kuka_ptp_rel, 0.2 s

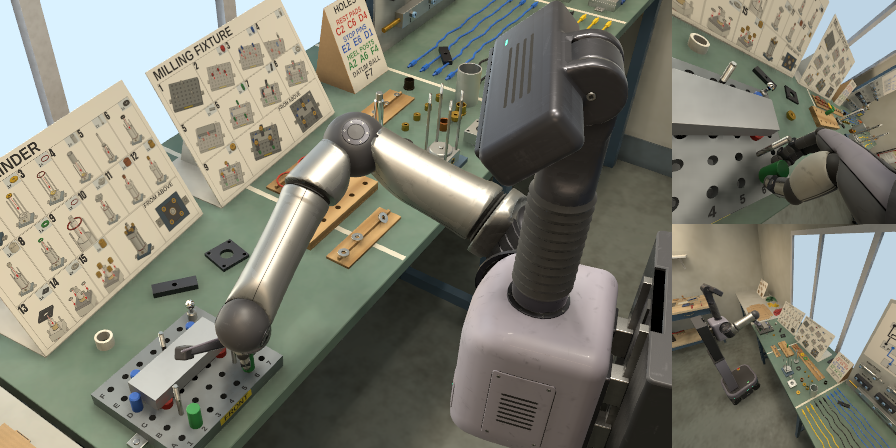R joints 110 13 59 104 -93 -94 153, 451 -31 900, 0 0 -100, 38 -92 0, 13, tips 13 26 104, 20 51 106, 5 52 105, -8 36 47. Torso joints 754. Base. Camera 54 645 1819, 26 -72 -65, -94 -34 -1

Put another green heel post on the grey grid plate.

PTP_REL {A1 -0.07, A2 0.03, A3 -0.12, A4 0.05, A5 -0.10, A6 0.11, A7 0.06}
GRIP(0.0)
